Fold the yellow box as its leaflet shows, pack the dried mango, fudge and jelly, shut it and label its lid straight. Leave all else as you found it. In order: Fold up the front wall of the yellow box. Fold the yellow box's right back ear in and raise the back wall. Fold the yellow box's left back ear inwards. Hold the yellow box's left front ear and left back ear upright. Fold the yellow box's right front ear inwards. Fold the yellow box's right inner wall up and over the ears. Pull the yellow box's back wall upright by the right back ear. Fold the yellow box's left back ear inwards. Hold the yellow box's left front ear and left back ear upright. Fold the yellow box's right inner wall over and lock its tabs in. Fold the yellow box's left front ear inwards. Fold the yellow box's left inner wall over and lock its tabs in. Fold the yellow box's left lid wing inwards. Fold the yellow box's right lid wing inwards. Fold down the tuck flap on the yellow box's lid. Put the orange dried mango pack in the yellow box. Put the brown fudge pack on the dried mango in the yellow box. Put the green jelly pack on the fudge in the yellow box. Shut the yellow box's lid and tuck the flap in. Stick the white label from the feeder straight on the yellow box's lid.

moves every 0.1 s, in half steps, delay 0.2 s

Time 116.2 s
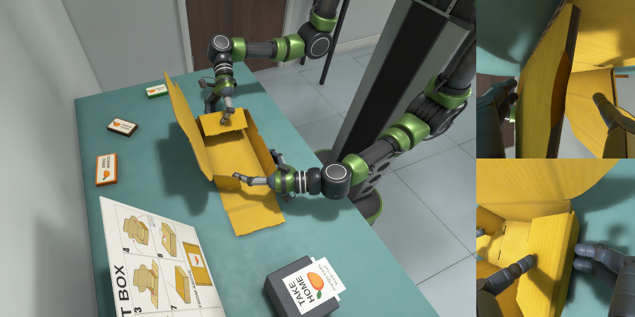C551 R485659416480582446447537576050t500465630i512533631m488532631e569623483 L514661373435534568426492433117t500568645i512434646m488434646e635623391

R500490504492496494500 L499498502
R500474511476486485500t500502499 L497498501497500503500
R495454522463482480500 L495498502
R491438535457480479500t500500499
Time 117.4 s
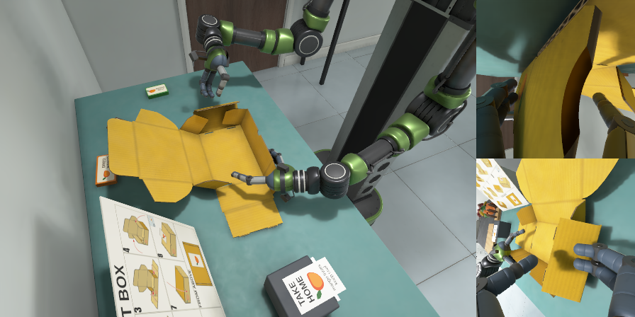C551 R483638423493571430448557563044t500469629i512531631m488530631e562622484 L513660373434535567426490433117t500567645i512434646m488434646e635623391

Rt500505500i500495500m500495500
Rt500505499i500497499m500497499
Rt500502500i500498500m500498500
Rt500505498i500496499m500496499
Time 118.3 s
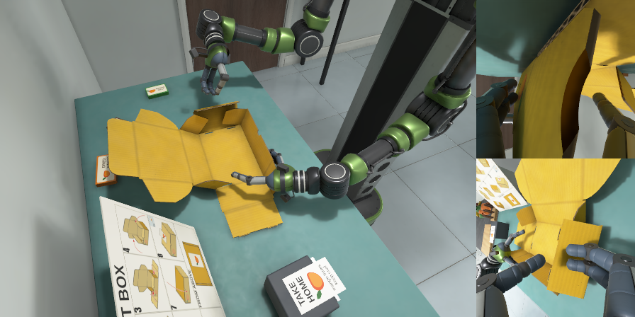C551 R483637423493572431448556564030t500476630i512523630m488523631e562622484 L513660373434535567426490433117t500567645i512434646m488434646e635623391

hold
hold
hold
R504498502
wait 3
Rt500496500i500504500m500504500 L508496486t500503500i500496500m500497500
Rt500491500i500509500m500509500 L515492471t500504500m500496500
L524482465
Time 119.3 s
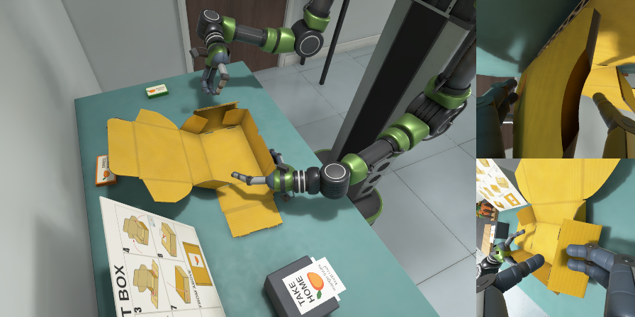C551 R483637423493572431448556564031t500476630i512524630m488524631e562622484 L513660372434535567426490433118t500568645i512433646m488433646e635623391

Rt500494500 L532472466
L539456475498500504500
L541442485499500506500
L537420494496502514500
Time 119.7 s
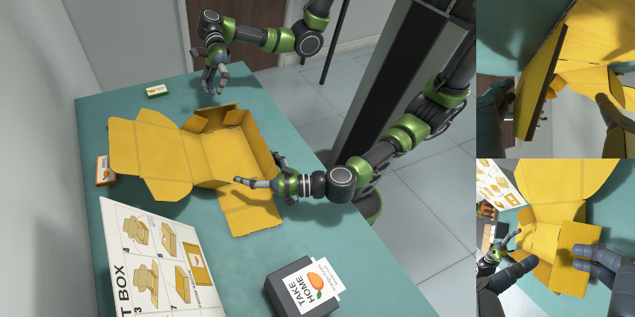C551 R483637423493572431448556564047t500467630i512532630m488532631e562622484 L518657367434534567427490433125t500572645i512430646m488430646e635623393

L527406499493508517500t500495500i500506500m500505500
R503500499502502501500 L516408498477520512500t500488500i500512500m500512500
R503502497510506502500 L504422495461534505500t500492502i500507502m500507502
R509510489534520508500 L493446497440550507500t500498500i500503500m500502500
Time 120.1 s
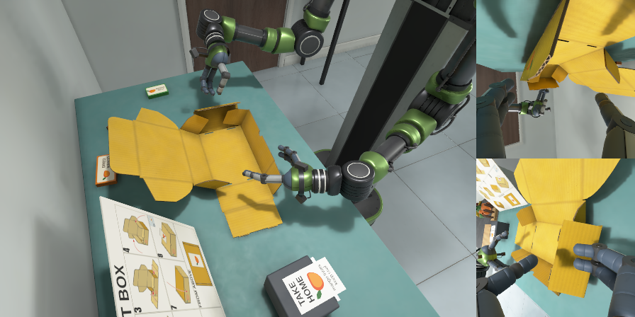C551 R483637423493572431448556564048t500467630i512532630m488532631e562622484 L522645366433532567426483435119t500569645i512433646m488433646e637623396

R514518482559534515500 L480466502426564514500t500498500i500502500m500502500
R516518483564538519500 L462482516417572521500t500486501i500512501m500512501
R513512486556534517500 L444492533413576525500t500499500i500502500m500502500
R508506492534524512500 L428500552411576525500t500496500i500504500m500504500
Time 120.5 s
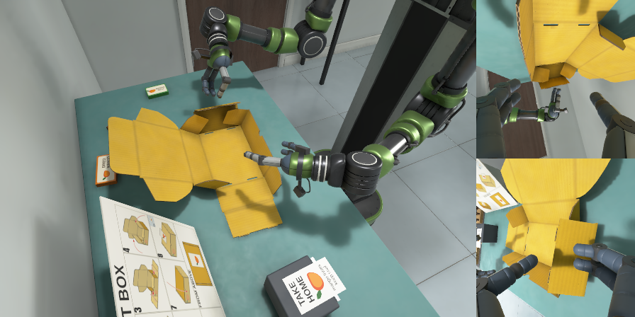C551 R484640421482584448454539580048t500467630i512532630m488532631e568623483 L521637366451552570413462467106t500562646i512440647m488439647e628624387

L414506563410576522500t500504499i500497499m500498499
L408512567408574521500m500499499
L407518564407572519500t500502499
L419526552407570519500
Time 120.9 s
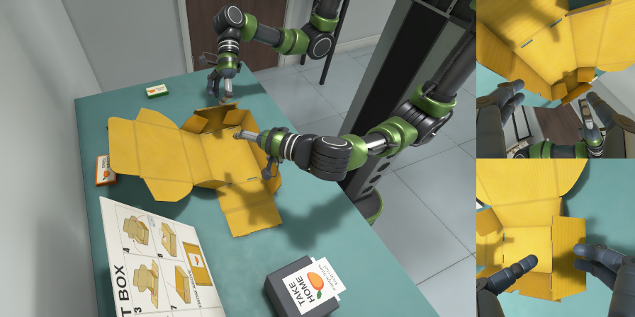C551 R485641420471591469464520591048t500467630i512532630m488532631e570623483 L508638375471582549421451536098t500558646i512443647m488443647e613623379

L431532538407570519500
L449544522410566518500
L464556508415560516500
L478574501434546513500
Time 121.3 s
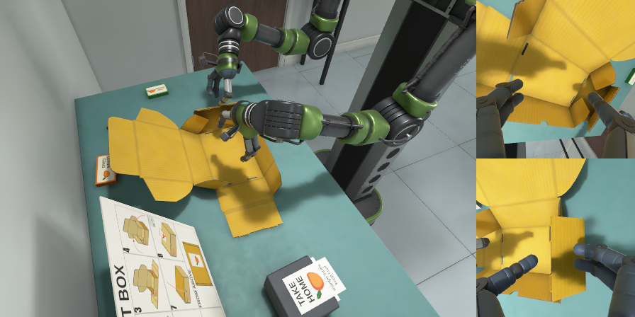C551 R485641421471590469464520591048t500467630i512532630m488532631e571623483 L496643381475595516445472579100t500559645i512442647m488442646e599620379

R502498501 L486590498455532509500
L494598498476518505500
L499598497
L501584498
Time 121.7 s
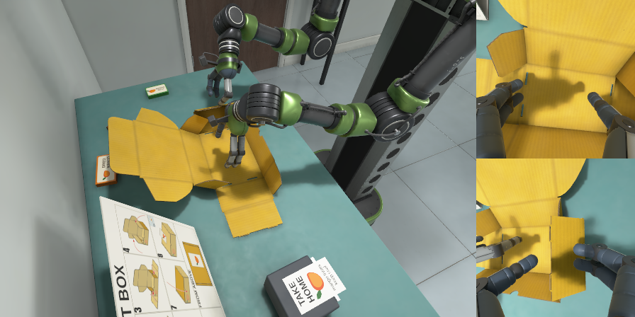C551 R485641421471590469464520591048t500467630i512532630m488532631e571623483 L492658380469594488469502595100t500559645i512442647m488442646e599620382

L501568498
L500548500
L498530499
L501528498
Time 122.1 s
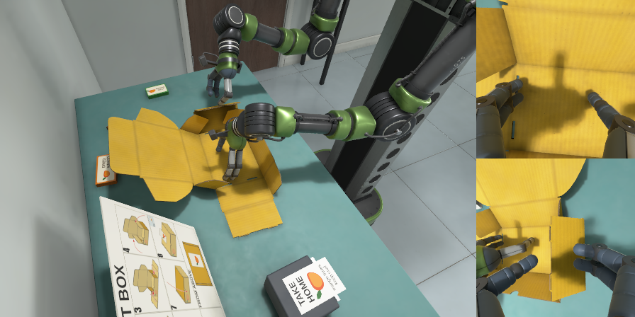C551 R485641421471590469464520591048t500467630i512532630m488532631e571623483 L491669380468594487470503595101t500559645i512442647m488442646e600620382

hold
Lm500502502
hold
hold
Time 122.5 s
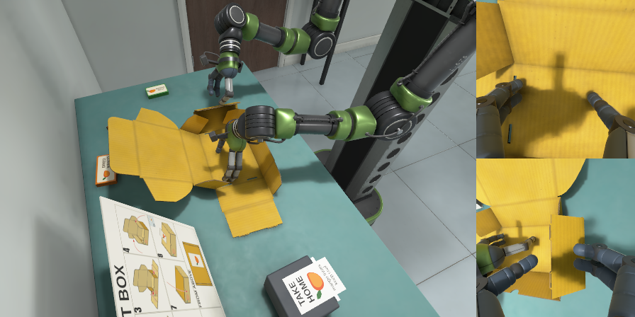C551 R485641421471590469463520591048t500467630i512532630m488532631e570623483 L491669380467594487471503596100t500559645i512442647m488441645e599620382

Lt500501501
Lm500503502
R496502498
R495502496 Lm500503503
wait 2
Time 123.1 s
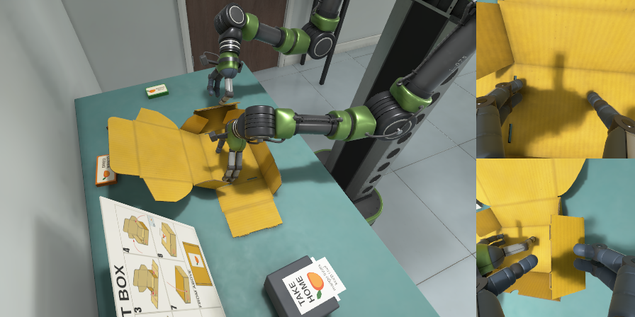C551 R485641421471590469464520591048t500467630i512532630m488532631e570623483 L491669380468594487470503595100t500559646i512442647m488441646e599620382

Lm500503502
R498502499
hold
R498506499503500499500 Lt500502500m500504501
R500526496508502501500
R503548493514506504500
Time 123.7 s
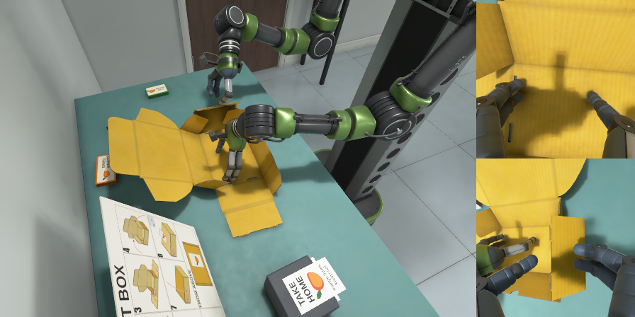C551 R485641421471590469464520591048t500467630i512532630m488532631e570623483 L491669380468594486470504595100t500559646i512442647m488441647e599620382

R503558499
R497554512
R488542534 Lm500504502
R480532557503500499500
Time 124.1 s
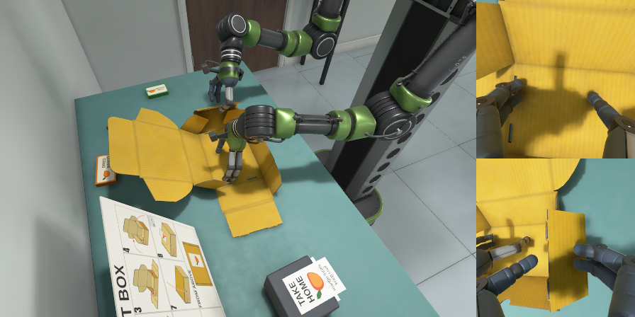C551 R485650421469592475466514593048t500467630i512532630m488532631e573623483 L491669380468594486470504595101t500559645i512442647m488442646e599620382

R474526576
R470528589502500496500
R469536598504500495500
R466542599507502494500
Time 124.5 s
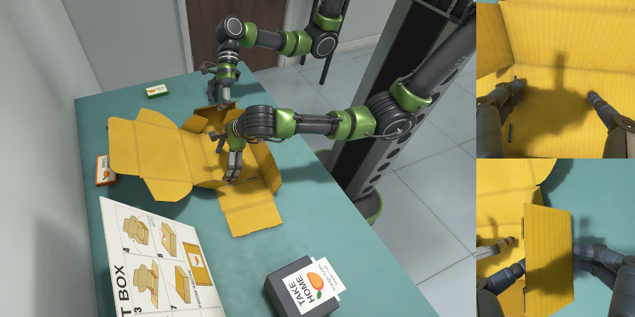C551 R482654434469592475466513593048t500467630i512532630m488532631e574624485 L491669380468594486470504595100t500559646i512442647m488442646e599620382

R467552597509502495500
R469556591509502495500
R473560582509502495500 Lm500505502
R476556570508502497500
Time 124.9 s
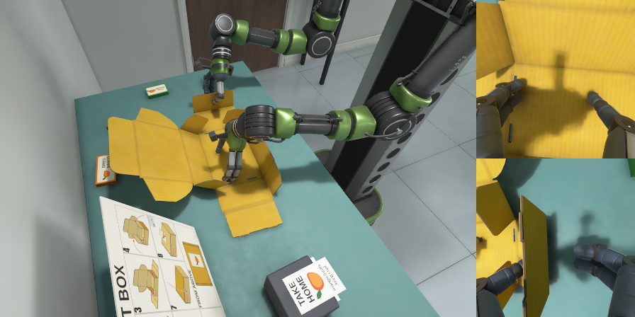C551 R477661448472593479467511594048t500466630i512532630m488532631e571623486 L491669380468594486470504595100t500559646i512442647m488441646e599620382

R482542551
R490522528504502500500
R500482496506502501500t500502499
R510442467508504501500
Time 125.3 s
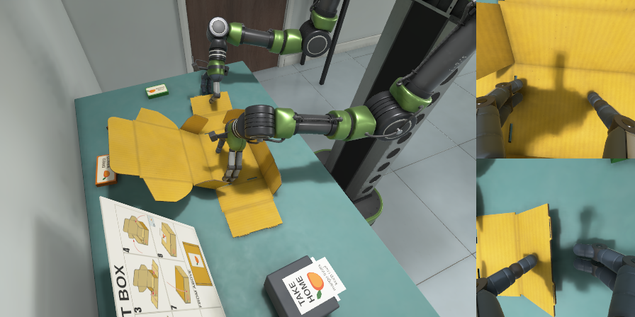C551 R474668457473594482467509594049t500466630i512532630m488532631e569623486 L491669380468594486470504595100t500559646i512442647m488442646e599620382

R516404444508502501500
R519382430508502501500
R522378424t500500501
R516382422t500504500i500496500m500496499
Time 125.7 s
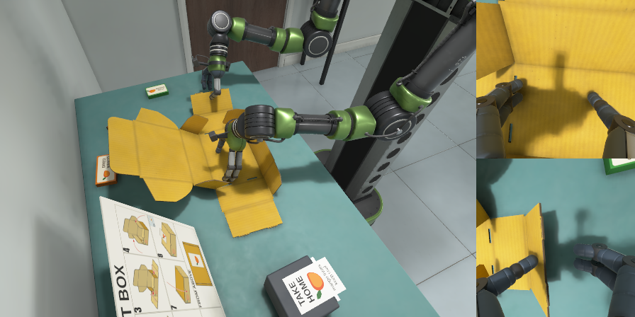C551 R477653450471595487469504595047t500468629i512532630m488532631e570623485 L491669380468594486470504595100t500559646i512442647m488441646e599620382

R495388411505504498500i500495500m500495499
R469396395509506495500t500505500m500495500
R450442374513508495500t500501500i500499500m500499500 Lm500506502
R448496362515510496500t500505498i500497499m500497499
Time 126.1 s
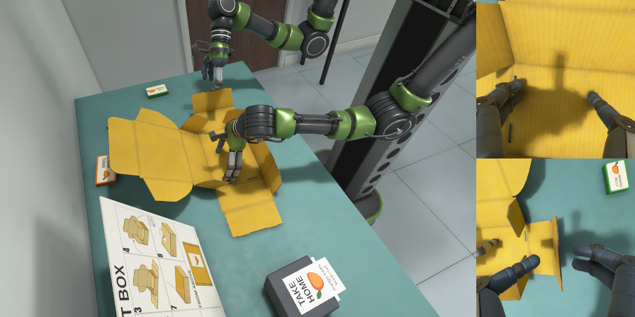C551 R477637437472595490471501596040t500471629i512528630m488528630e561622481 L491669380468594486470504595100t500559646i512442647m488441647e599620382

R459550373514508497500t500501500i500498500m500498500
R472572399509506500500t500505498i500496499m500496499
R484562436t500499502i500499501m500499501
R491538470t500499501
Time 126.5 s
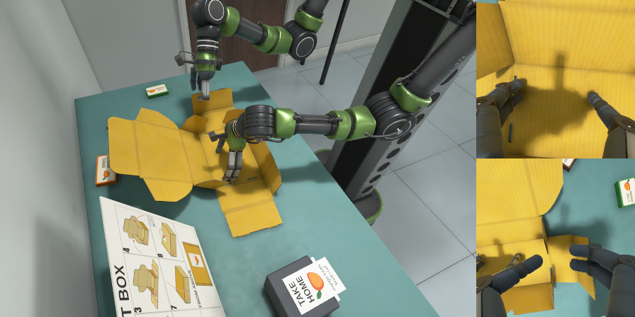C551 R470641416474597500475494597033t500475628i512525630m488525630e551617471 L491669380468594486470504595101t500559645i512442647m488442646e599620382

hold
hold
hold
hold
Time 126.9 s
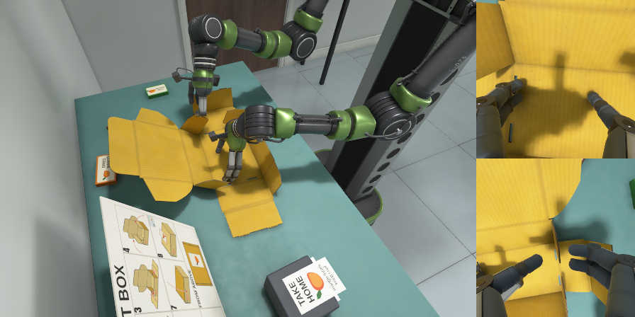C551 R469644413473596500476494597035t500473629i512525631m488525631e550617470 L491669380468594486470504595101t500559645i512442647m488442646e599620382

hold
R498502499502500501500 Lm500506502
hold
R498502499
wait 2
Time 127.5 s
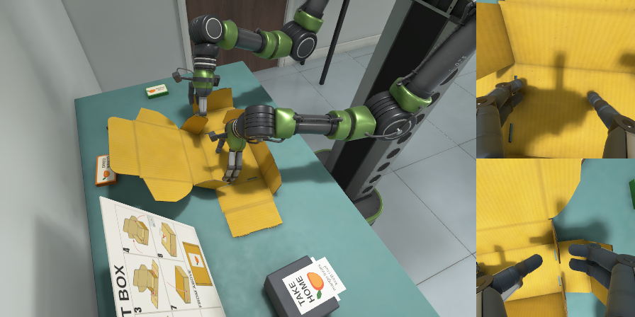C551 R469644413473596500476493597035t500473629i512525631m488525631e551617470 L491669380468594486470504595101t500559645i512442647m488442646e599620382

R493530506487490494500
R491558511476480490500
R490576513476480490500
R492572508485488494500 Lm500506502
R495566502
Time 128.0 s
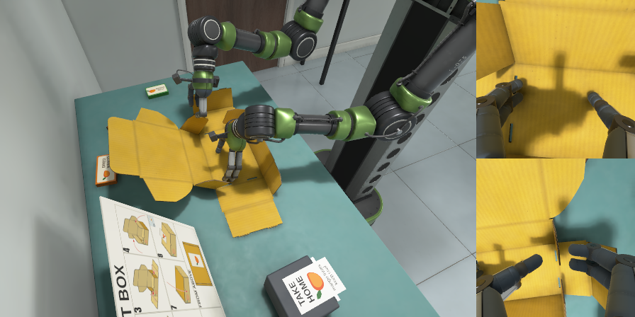C551 R469649414476597492470501595035t500473629i512525631m488525631e551618473 L491669380468594486470504595101t500559645i512442647m488442646e599620382

R498560499t500504500i500496500m500496500 Lt500501500
R500544496504504502500t500505500i500495500m500495500
R501524494509508504500t500505500i500495500m500495500
R501510492514510504500t500505500i500495500m500495500
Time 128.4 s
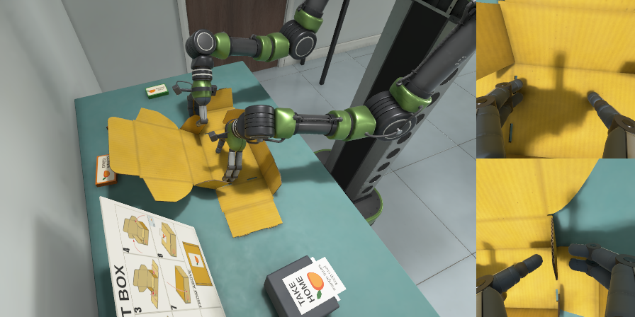C551 R468660415478597487466505594032t500475629i512524631m488524631e552618474 L491669380468594486470504595101t500559645i512442647m488442646e599620382

R501504492515512505500t500505500i500495500m500495500 Lt500500501
R501502492515512505500t500505500i500495500m500495500
R501500492515512505500t500505500i500495500m500495500
Rt500505500i500495500m500495500 Lm500507502
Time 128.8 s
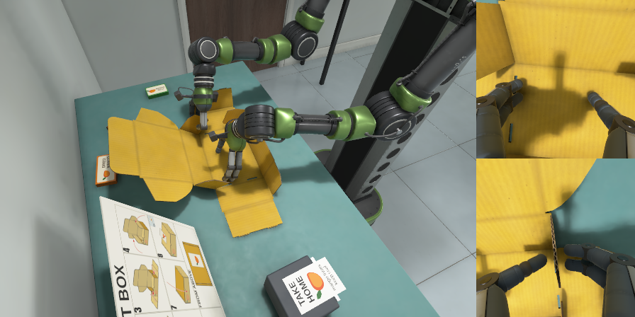C551 R468662414476597495472498596020t500481629i512518631m488518631e553618472 L491669380468594486470504595101t500559645i512442647m488442646e599620382

Rt500505500i500495500m500495500
Rt500505500i500495500m500495500
Rt500505500i500495500m500495500
Rt500505500i500495500m500495500
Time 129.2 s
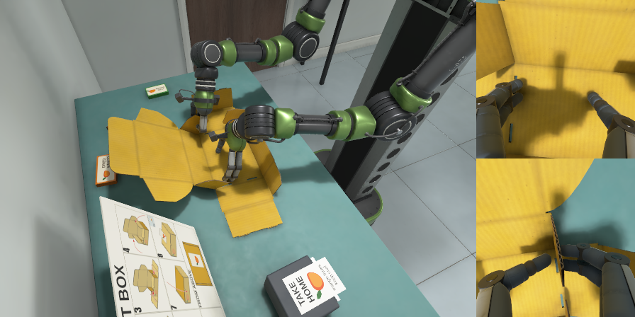C551 R469662413474597501476492597008t500487629i512512631m488513631e553618471 L491669380468594487470504595101t500559646i512442647m488442646e599620382

Rt500505500i500495500m500494500
Rt500501500i500499500m500499500
Rt500506495i500495496m500495496
Rt500512490i500490493m500491493
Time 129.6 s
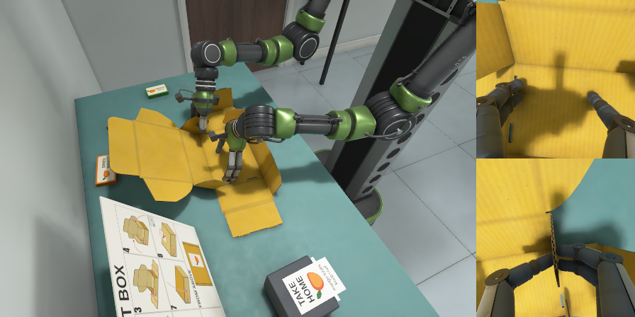C551 R469661413474597501476492597000t500491630i512508632m488508632e553618471 L491669380468594487470504595101t500559646i512442647m488442646e599620382

Rt500516487i500487491m500487491
Lt500500499
hold
hold
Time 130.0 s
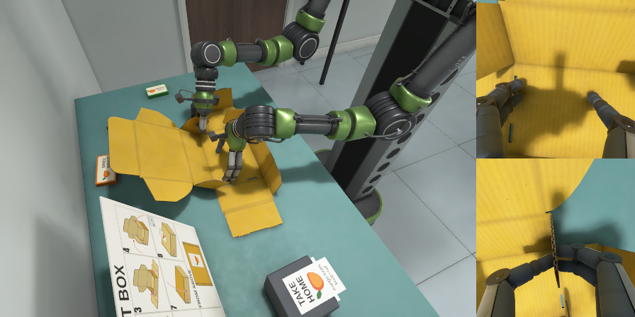C551 R468662413474597502476492597000t500493628i512507630m488508630e553618471 L491669380468594487470504595101t500559646i512442647m488442646e599620382

hold
Lt500500501
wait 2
R499498497 Lt500500501m500508502
Lt500500501
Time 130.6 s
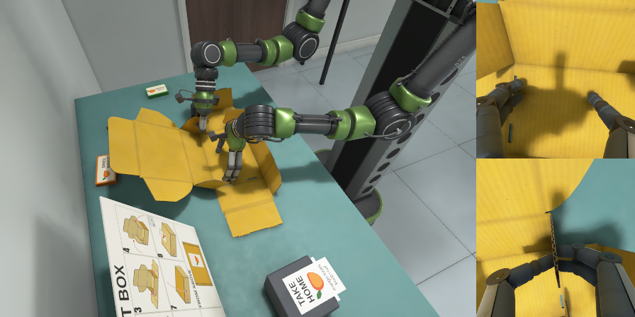C551 R468662413474597502476492597000t500493628i512507630m488508630e553618471 L491669380468594486470504595101t500559645i512442647m488442646e599620382

hold
Lt500500501
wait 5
R503500499499500502500 Lt500499501m500508503
R516502503495502511500
R532506507490504522500
R544514510485504529500 L501528498
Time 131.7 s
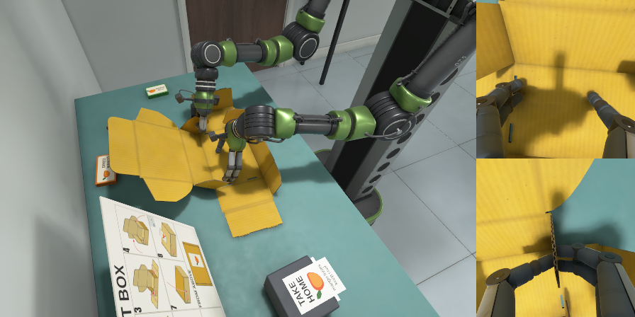C551 R469662414471596501477492597000t500493628i512507630m488508630e554619472 L491669380468594486470504595100t500559646i512442647m488441647e599620382

R549522512484504532500 L503522499t500505501i500495500m500504503
R545528513483502530500 L510504502t500515500i500487500m500494503
R539530510484502526500t500514490m500486491 L517480507503496499500t500517500i500488501m500492503
R531528509489500521500 L519450517509484499500t500517497i500490500m500489501
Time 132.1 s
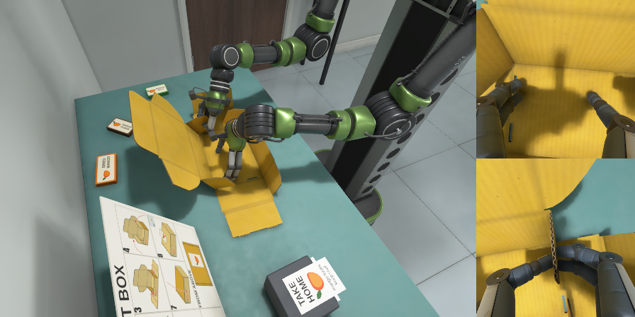C551 R475664415454589493480497598000t500493627i512508629m488508631e569623479 L492668380468594486470504595114t500568647i512434647m488439649e599620382

R523528508492500514500 L517418527522466501500t500505499i500494500m500489498
R515532506 L517400536539442501500m500493497
R505540504497500503500 L524396541556424502500t500498501
R499542502t500513492m500485489 L552390536567418505500t500502499
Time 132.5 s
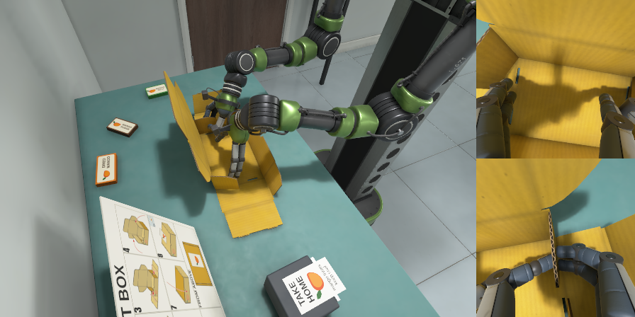C551 R478666416446584489480500598000t500494627i512508629m488508631e577624484 L495657384471595491451493587126t500571648i512425647m488427648e603621383

R496540500t500513491m500486491 L586386522572420509500t500503498
L618388503571430511500
L639392490571438511500
L649406477573446512500
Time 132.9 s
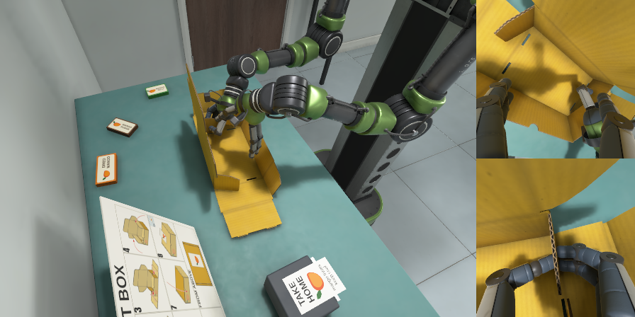C551 R478669416445583488480501598000t500495625i512508629m488509631e578624485 L506641388466593512423465554126t500575646i512425647m488426647e618623385

L647428468580450511500
L612476457589452510500
L563530449597456507500
L500586445593464506500
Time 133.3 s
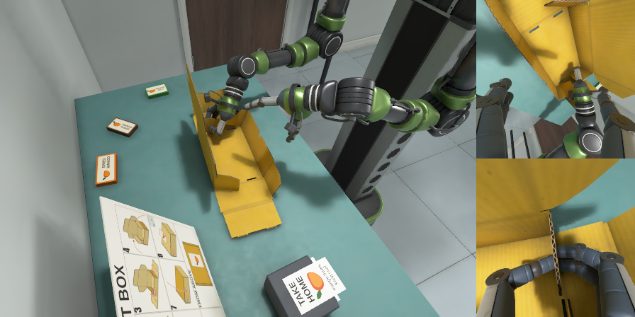C551 R478669416445583489480500598000t500495625i512508629m488509631e577624484 L530628384451576543417445504126t500575645i512425647m488426647e643622393

L449624445584474502500
L415646450571482498500
L406648455557490494500
L428608469537494494500
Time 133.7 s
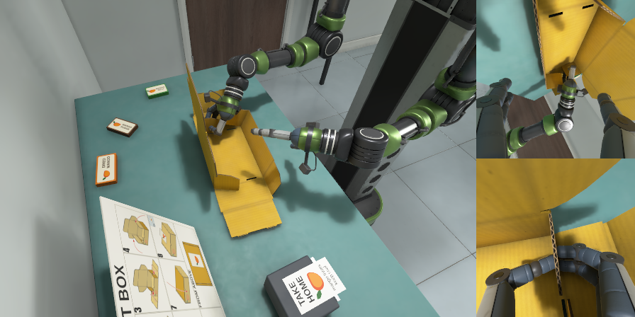C551 R478669416445583489480500598000t500495625i512509629m488509630e577624484 L525643377443552564419450469126t500575645i512425647m488426647e641622396

L460560483
hold
hold
hold
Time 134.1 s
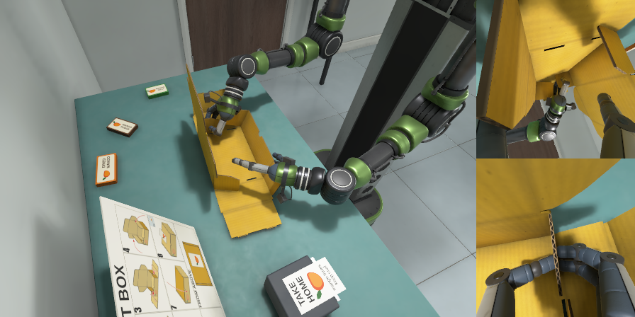C551 R478669416445583489480500598000t500495625i512509629m488509630e577624485 L516656373443542570419457460126t500575645i512425647m488426647e631624390

L497502501
L510492487493506501500t500491500i500509500m500508500
L532474461478514506500t500487500i500513500m500512500
L551454433460526513500t500488500m500511500
L563440414441538520500t500489500i500510499m500510499
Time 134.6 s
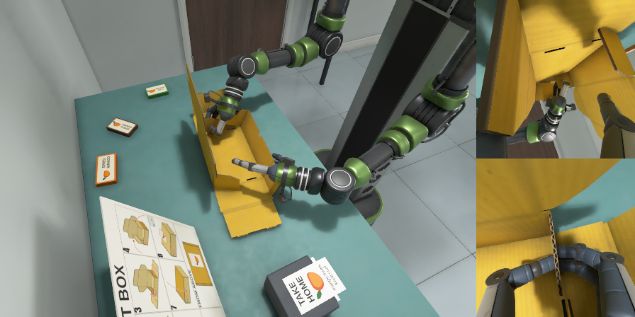C551 R478669416445583489480500598000t500495625i512509629m488509630e577624484 L518655371444544570419455463118t500568646i512434647m488433647e631624390

L561438409427550527500t500488500i500510500m500510500
L551444411420558535500t500488500i500511500m500511500
L531456424418564543500t500489500i500512500m500511500
L506472440420566550500t500497500i500503500m500503500
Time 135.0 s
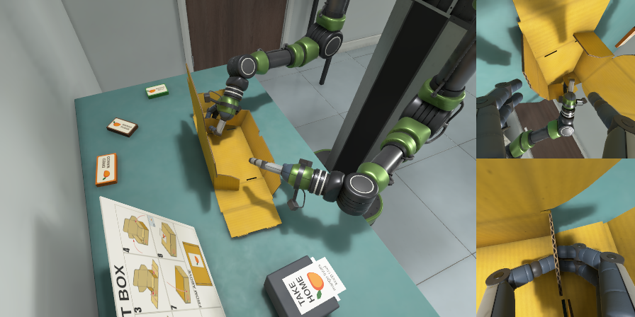C551 R478669416445583489480500598000t500495625i512509629m488509630e577624484 L527647359451559564421439496095t500556646i512444647m488444647e626624386

L478492460424570559500t500487500i500510500m500510500
L448512480430570566500t500499500i500501500m500500499
L417532501439572572500t500488499i500510500m500510500
L386552521446570575500t500503500i500499500m500500499
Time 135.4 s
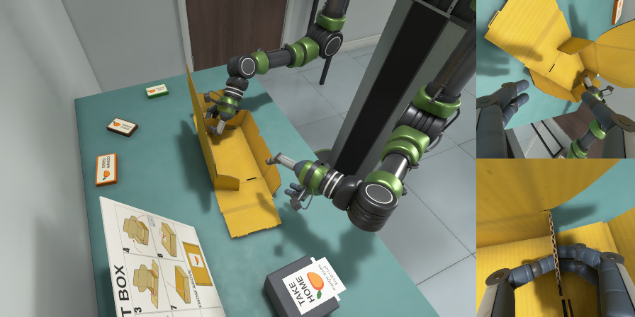C551 R478669416445583489480500598000t500495625i512509629m488509630e577624484 L527644349452572550455431557072t500543646i512455647m488454647e617623376

L369564535456566571500i500499500m500501500
L365570546466556564500t500506500m500497500
L385558544477542549500
L420540533487526531500m500499500
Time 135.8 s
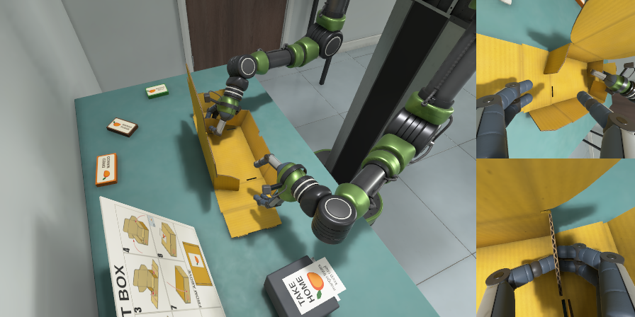C551 R478669416445583489480500598000t500495625i512509629m488509630e577624484 L508653353444565551508443581073t500545646i512455647m488456646e602619366

L457522519493514517500
hold
L497506507497500501500
L504506515498496499500
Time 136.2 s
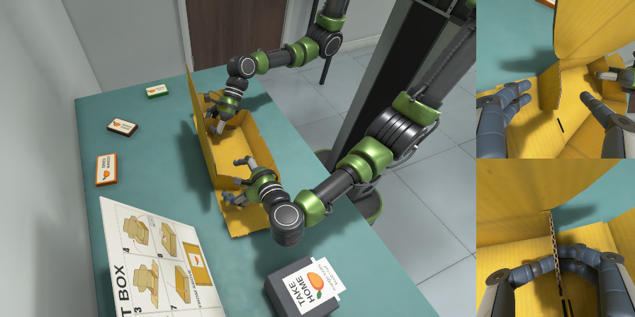C551 R477669416445583489480500598000t500495625i512509629m488509630e577624484 L498658357441560555526450583075t500547646i512455647m488455647e593615362

L511508531497492497500
L516510544493488495500
L513514565491482492500
L503516584485474489500
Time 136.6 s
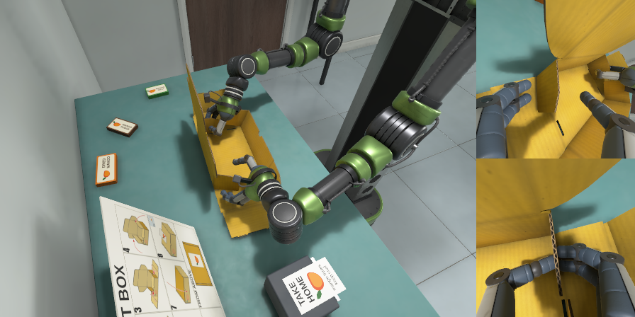C551 R477669416445583489480500598000t500495625i512509629m488509630e577624484 L499659360441561553524451584075t500547646i512455647m488455647e597617366

L483516595483466488500
L460512598484462491500
L440510589490464493500i500503500
L420506570493470497500i500504500
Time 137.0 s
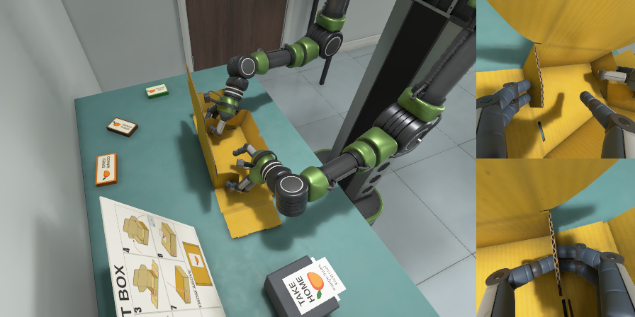C551 R477669415445583489480500598000t500495625i512509629m488509630e577624484 L498661374437569536505458591077t500547646i512451647m488454646e608622377

L425504548496480498500i500504500
L448502525
Li500503500
hold
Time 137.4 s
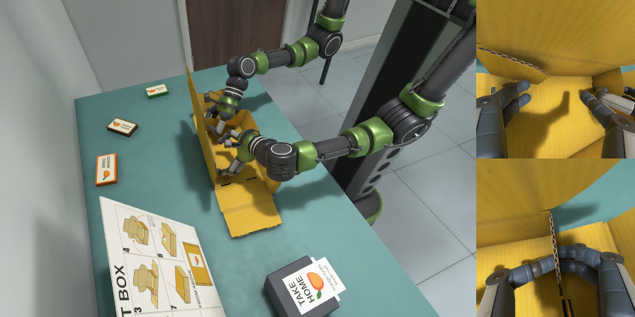C551 R477669415445583489480500598000t500495624i512509629m488509630e577624484 L487662384434571524492461592076t500547646i512454647m488454646e606622380

hold
hold
Lt500509500i500494500m500492500
Lt500517500i500483500m500482500
Lt500524500i500476500m500470499
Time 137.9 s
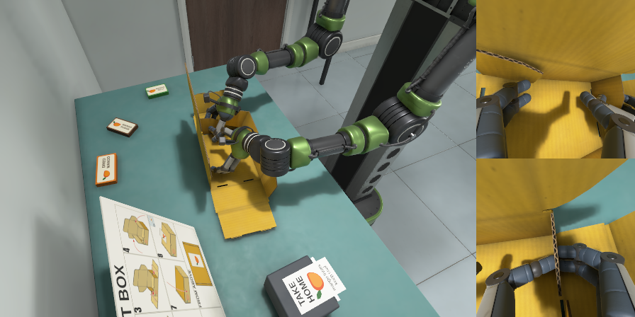C551 R477669415445583489480500598000t500495624i512509629m488509630e577624484 L486662384434571524491461592076t500547646i512454647m488454646e606621380

Lt500518501i500472498m500472498
Li500478497m500476496
Lt500506499i500481494m500475491
Lm500476490
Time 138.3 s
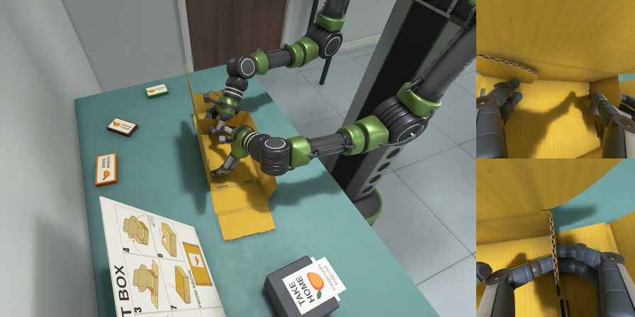C551 R477669415445583489480500598000t500495625i512509629m488509630e577624484 L485661384434571524492461592122t500571646i512428647m488436649e606621380

Lm500476489
L517506492i500499500m500479490
L542496483504502500500i500503502
L566482468506506501500i500505502
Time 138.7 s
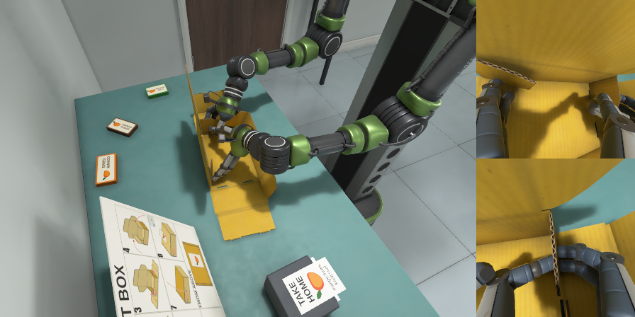C551 R477669415445583489480500598000t500495625i512509629m488509630e577624484 L485661384434571523492463592126t500575645i512414642m488424647e606621380

L578464451506514501500i500508503
R502526505 L573452431506522502500i500508503m500503501
L559446414508530501500i500506502m500512506
L561432428515520496500m500515507
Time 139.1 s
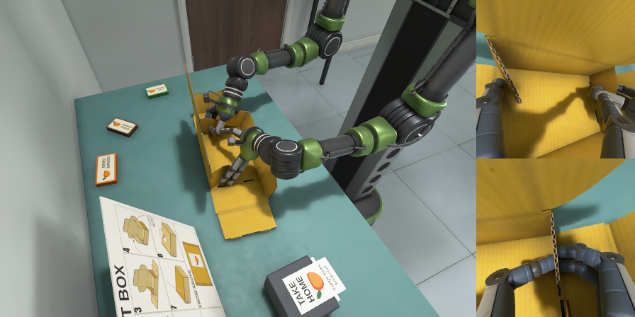C551 R477669415445583489480500598000t500495624i512509629m488509630e577624484 L495657379435570527496460592126t500575645i512421645m488410639e612623380

L582412468521496481500m500512505
L608398512531470463500
L624394541540448448500i500501500
L622408550552438440500
